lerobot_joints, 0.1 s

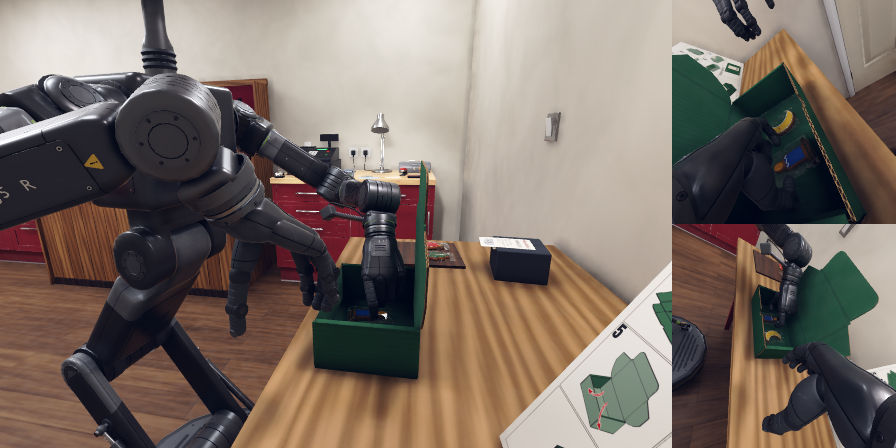R joints 38 66 -28 107 93 -78 -34, 410 -308 996, -3 -5 -100, 45 89 -6, 84, tips 15 -3 124, 21 96 126, 4 97 125, -13 96 122, -27 94 107. L joints 54 18 -66 85 66 -61 -18, 462 -50 866, 0 0 -100, -27 96 0, 31, tips 16 -16 108, 16 -79 109, 6 -45 62, -10 -42 56, -22 -41 51. Torso joints 340. Base. Camera 592 -624 1189, -32 91 -25, 95 32 -2
{"right_j1.pos": 38.1, "right_j2.pos": 65.6, "right_j3.pos": -27.9, "right_j4.pos": 107.5, "right_j5.pos": 93.2, "right_j6.pos": -78.5, "right_j7.pos": -33.6, "right_grip.pos": 88, "right_thumb_x.pos": 14.7, "right_thumb_y.pos": -2.8, "right_thumb_z.pos": 124.2, "right_index_x.pos": 21.1, "right_index_y.pos": 96.4, "right_index_z.pos": 125.7, "right_middle_x.pos": 4.2, "right_middle_y.pos": 96.7, "right_middle_z.pos": 125.0, "right_ring_x.pos": -12.6, "right_ring_y.pos": 96.5, "right_ring_z.pos": 122.0, "right_little_x.pos": -26.7, "right_little_y.pos": 94.0, "right_little_z.pos": 107.3, "left_j1.pos": 54.4, "left_j2.pos": 17.6, "left_j3.pos": -66.2, "left_j4.pos": 85.4, "left_j5.pos": 65.5, "left_j6.pos": -61.0, "left_j7.pos": -18.2, "left_grip.pos": 33, "left_thumb_x.pos": 16.3, "left_thumb_y.pos": -15.8, "left_thumb_z.pos": 107.5, "left_index_x.pos": 16.1, "left_index_y.pos": -79.4, "left_index_z.pos": 108.8, "left_middle_x.pos": 6.2, "left_middle_y.pos": -45.2, "left_middle_z.pos": 62.5, "left_ring_x.pos": -9.9, "left_ring_y.pos": -41.6, "left_ring_z.pos": 56.3, "left_little_x.pos": -21.6, "left_little_y.pos": -41.4, "left_little_z.pos": 51.1, "t1.pos": 339.7, "forward.pos": 0.0, "left.pos": 0.0, "turn_left.pos": 0.0}

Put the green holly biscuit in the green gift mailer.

{"right_j1.pos": 38.0, "right_j2.pos": 65.7, "right_j3.pos": -27.9, "right_j4.pos": 107.5, "right_j5.pos": 93.2, "right_j6.pos": -78.4, "right_j7.pos": -33.7, "right_grip.pos": 88, "right_thumb_x.pos": 14.5, "right_thumb_y.pos": -2.7, "right_thumb_z.pos": 124.2, "right_index_x.pos": 21.2, "right_index_y.pos": 96.4, "right_index_z.pos": 125.7, "right_middle_x.pos": 4.2, "right_middle_y.pos": 96.0, "right_middle_z.pos": 125.5, "right_ring_x.pos": -12.6, "right_ring_y.pos": 96.6, "right_ring_z.pos": 122.0, "right_little_x.pos": -27.5, "right_little_y.pos": 97.3, "right_little_z.pos": 105.7, "left_j1.pos": 58.4, "left_j2.pos": 17.6, "left_j3.pos": -64.3, "left_j4.pos": 89.0, "left_j5.pos": 67.2, "left_j6.pos": -66.1, "left_j7.pos": -14.4, "left_grip.pos": 41, "left_thumb_x.pos": 15.2, "left_thumb_y.pos": -8.2, "left_thumb_z.pos": 116.6, "left_index_x.pos": 15.0, "left_index_y.pos": -87.0, "left_index_z.pos": 120.4, "left_middle_x.pos": 6.2, "left_middle_y.pos": -44.2, "left_middle_z.pos": 67.0, "left_ring_x.pos": -9.9, "left_ring_y.pos": -41.6, "left_ring_z.pos": 58.3, "left_little_x.pos": -21.6, "left_little_y.pos": -40.4, "left_little_z.pos": 53.1, "t1.pos": 339.7, "forward.pos": -0.1, "left.pos": -0.2, "turn_left.pos": 0.0}
